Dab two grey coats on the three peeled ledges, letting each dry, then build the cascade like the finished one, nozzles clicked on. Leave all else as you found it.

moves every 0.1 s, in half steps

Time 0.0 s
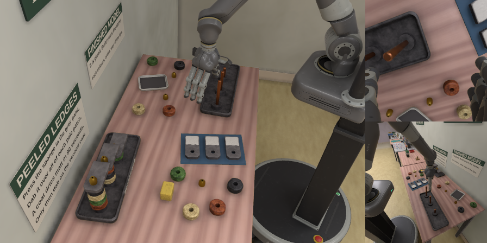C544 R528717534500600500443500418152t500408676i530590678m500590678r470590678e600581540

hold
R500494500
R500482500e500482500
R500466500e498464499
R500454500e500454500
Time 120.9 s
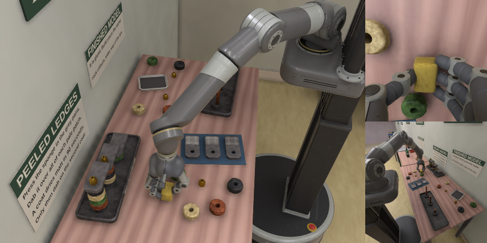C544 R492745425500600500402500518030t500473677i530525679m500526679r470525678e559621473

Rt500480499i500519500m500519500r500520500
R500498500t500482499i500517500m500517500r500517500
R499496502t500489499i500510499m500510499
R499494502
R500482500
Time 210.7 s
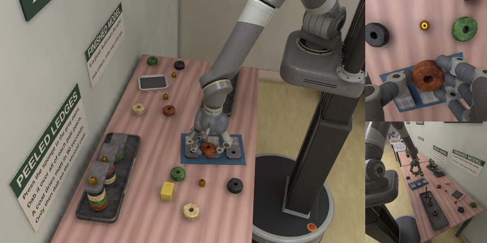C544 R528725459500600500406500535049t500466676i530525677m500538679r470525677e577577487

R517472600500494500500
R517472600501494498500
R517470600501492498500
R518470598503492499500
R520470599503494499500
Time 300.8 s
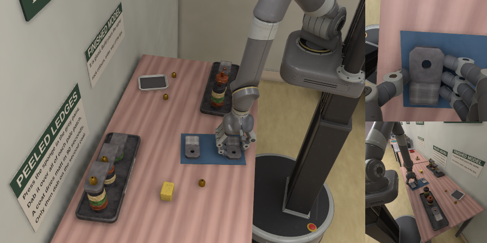C544 R555748477498600500400498501051t500462676i530535678m500536678r470536678e573582486

hold
R500496500t500515496i500492498m500491498r500491498
R500480500
R500454500500502500500
R501428507500504500500
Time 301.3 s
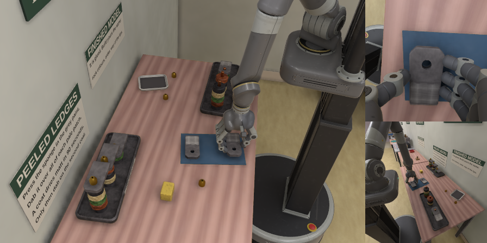C544 R555741477498600500400498502051t500462676i530534678m500536678r470535678e577578487

R500406513500506500500
R499398529500506500500
R497400546500506500500
R496414565503506499500
R490432582503506499500
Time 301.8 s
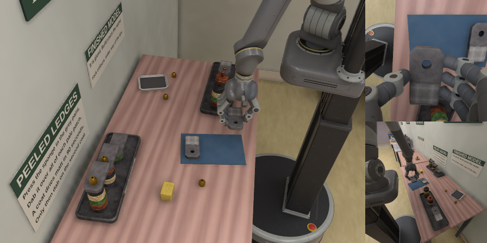C544 R554716489498600500400498507051t500462676i530534678m500536678r470535678e596559501

R480448593501506498500
R466464599501508498500e506482550
R459476600503508499500
R462480602503506499500
R471482606502506501500
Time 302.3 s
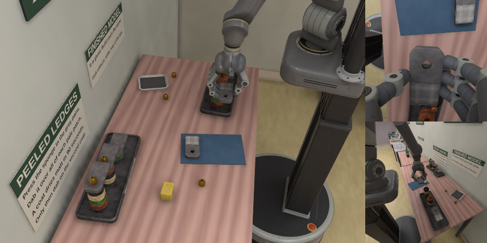C544 R546707517498600500401499514051t500462676i530534678m500536678r470535678e598553516

R478482610502506501500
R486484612502506501500
R492484610502506501500
R502484608503506499500
R508484609501506498500
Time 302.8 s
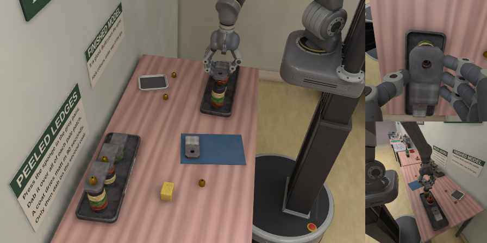C544 R544703547499600500402499519051t500462676i530534678m500536678r470535678e598551528

R516492606500506500500
R522502603502506501500
R525522589
R523546570503502499500
R516558544
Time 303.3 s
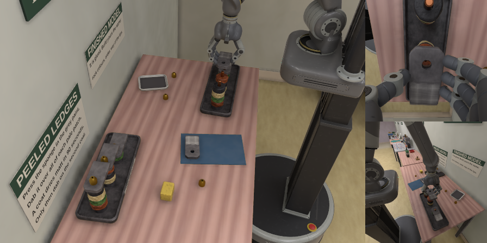C544 R551709571499600500403499523051t500462676i530534678m500536678r470535678e592553538

R508552520e448526519
R504534504e467518508
Re487508503
hold
hold
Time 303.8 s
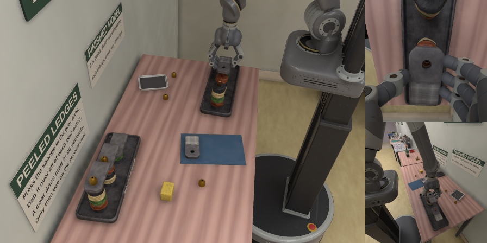C544 R551715572499600501403498523051t500462676i530534678m500536678r470535678e584557541

R500500500
R498502499
R497504501i500493499
R499506502
R500508500
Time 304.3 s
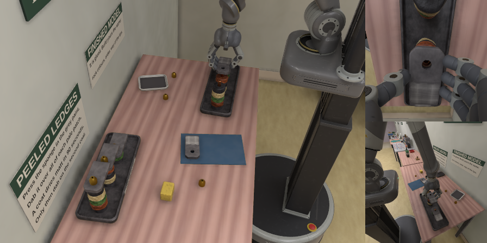C544 R551716572499600501403498523051t500462676i530534678m500536678r470535678e583558542

R500508500
R500508500
R500508500
R500508500
R500508500
